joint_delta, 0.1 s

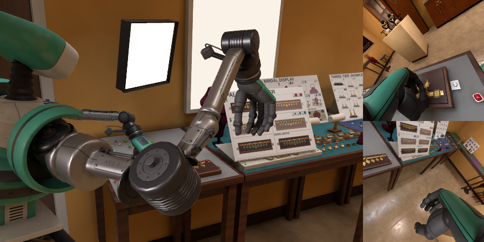R joints 126 85 -78 100 -88 102 -166, 417 -442 339, -19 0 -98, 98 0 -19, 36, tips 15 21 124, 21 72 125, 4 72 125, -12 73 122, -27 75 109. L joints 73 42 -75 101 96 -57 -39, 466 23 30, 0 -8 -100, -5 100 -8, 0, tips 17 -40 105, 19 -52 107, 6 -43 74, -10 -40 66, -21 -39 59. Torso joints 220. Base. Camera -220 -862 600, 67 67 -31, 71 -70 2

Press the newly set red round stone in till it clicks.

R499496499494499499498499t500500500i500501500l500500500 L491495494488496505491500t500498501i500501502m500500500r500500500l501500500 B500500500
